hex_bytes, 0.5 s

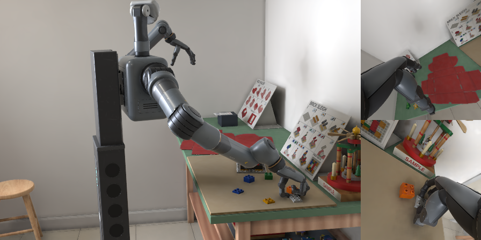R 400 620 1486, 5 100 -1, 99 -5 -12, 15, tips 17 23 108, 26 65 109, 6 44 71, -13 40 63. L 8 182 2346, 0 100 0, -96 0 -27, 96, tips 17 13 122, 29 -106 123, 6 -107 125, -18 -107 121. Base. Camera 629, -1 21 98, 100 3 0

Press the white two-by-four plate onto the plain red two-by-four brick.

805804787800800800DDE8008008008008008008008007EF7FF80D7EF800800800800800800000800800800800800800800800800800800800800800800
